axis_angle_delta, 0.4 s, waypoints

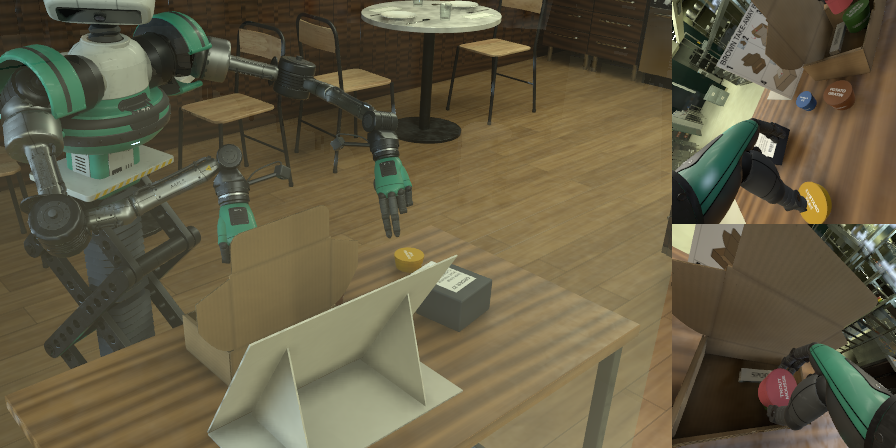R 512 -166 152, 1 0 -100, 70 -71 1, 48, tips 15 13 124, 24 76 125, 6 77 125, -10 42 56, -22 42 51. L 631 201 141, 14 10 -98, -53 85 0, 91, tips 15 6 125, 24 -100 125, 7 -99 125, -10 -40 66, -21 -39 59. Base. Camera 1285 -1187 888, -44 78 -44, 87 50 0

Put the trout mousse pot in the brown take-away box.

right position: 0.0 0.0 0.0; gripper: 3.4; thumb: 0.1 2.1 -0.4; index: -0.1 -1.1 -0.2; middle: 0.0 -1.1 -0.3; ring: 0.0 0.0 0.0; little: 0.0 0.0 0.0
left position: 2.3 7.2 -0.2; rotation: 0.58 -0.80 -0.14 1.9; gripper: 9.3; thumb: 0.0 0.1 0.0; index: 0.0 -0.2 0.0; middle: 0.0 -0.2 0.0; ring: 0.0 0.0 0.0; little: 0.1 0.0 -0.1
base: 0.0 0.0 0.0
